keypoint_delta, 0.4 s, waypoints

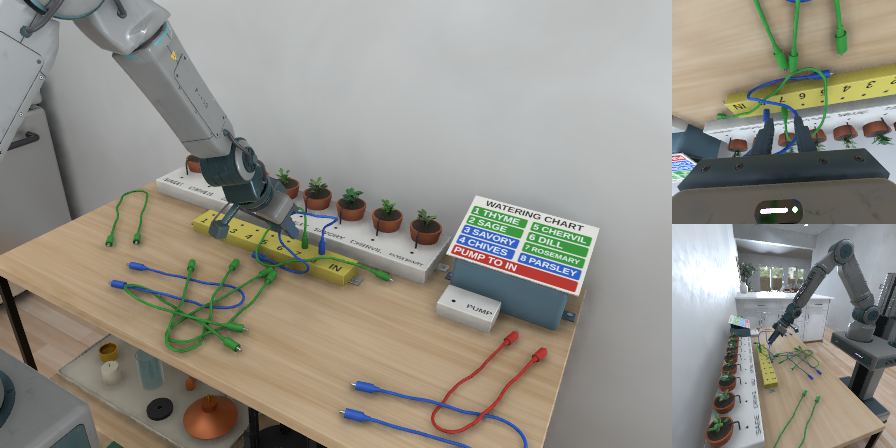R -76 524 869, 35 81 48, -80 -1 60, 28. Base. Camera 625, 2 51 86, 100 -4 0

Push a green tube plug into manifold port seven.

R525485487473517499454517484 B500500500
